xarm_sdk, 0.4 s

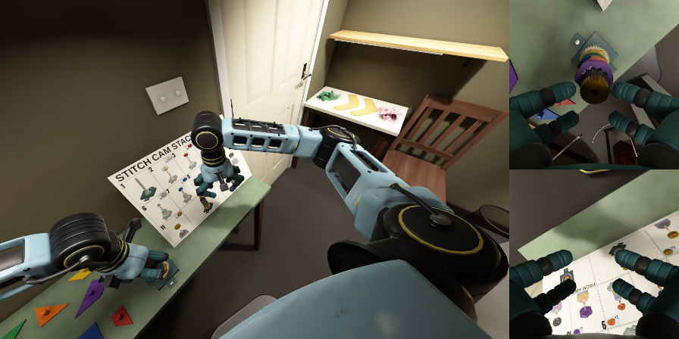R 444 -117 174, 0 0 -100, 14 99 0, 40, tips 19 -28 112, 19 28 112, -19 28 112, -19 -28 112. L 355 146 109, 0 0 -100, -47 -88 0, 33, tips 19 25 109, 19 -25 109, -19 -24 109, -19 24 109. Base. Camera 122 -41 612, 58 -35 -74, -52 -85 0
right.set_servo_cartesian([443.7, -116.6, 174.1, 179.8, 0.1, 172.2])
right.set_gripper_position(301)
right.move_thumb(18.6, -28.1, 112.3)
right.move_index(18.6, 27.7, 112.0)
right.move_middle(-18.6, 27.9, 112.2)
right.move_ring(-18.6, -27.8, 112.0)
left.set_servo_cartesian([355.2, 146.0, 109.4, -179.9, 0.0, -28.1])
left.set_gripper_position(254)
left.move_thumb(18.6, 24.9, 109.3)
left.move_index(18.6, -24.6, 109.2)
left.move_middle(-18.6, -24.0, 109.0)
left.move_ring(-18.6, 23.8, 109.2)
base.move(0.0, 0.0, 0.0)

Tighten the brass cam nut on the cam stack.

right.set_servo_cartesian([443.8, -116.8, 174.1, 179.9, 0.1, 172.2])
right.move_thumb(18.6, -28.2, 112.4)
right.move_index(18.6, 27.6, 112.1)
right.move_ring(-18.6, -28.1, 112.1)
left.set_servo_cartesian([355.5, 127.4, 109.8, -179.9, 0.0, 31.3])
left.move_thumb(18.6, 24.8, 109.2)
left.move_index(18.6, -25.0, 109.5)
left.move_middle(-18.6, -23.9, 109.1)
left.move_ring(-18.6, 23.9, 109.3)
base.move(0.2, -0.1, 0.0)
